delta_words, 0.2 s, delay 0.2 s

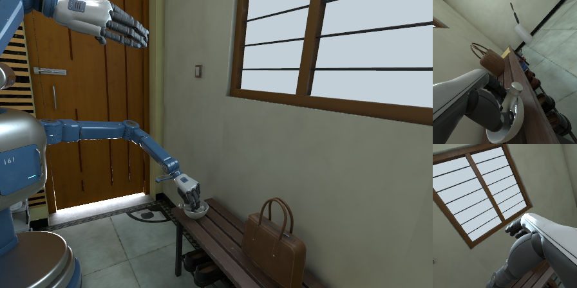R -326 -124 849, 29 40 87, 95 -16 -25, 136, tips 21 -16 175, 30 148 177, 6 149 178, -18 150 173, -40 147 146. L -93 712 1216, 35 94 -4, -63 26 73, 26, tips 22 -42 176, 33 -88 178, 9 -91 177, -14 -61 79, -31 -60 72. Camera 780, 2 26 97, 100 -7 0

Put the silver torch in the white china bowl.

R right 0 tipaway 0t500500500 L right 0 open 18t500509501i500489499m500492501r500503507l501504508
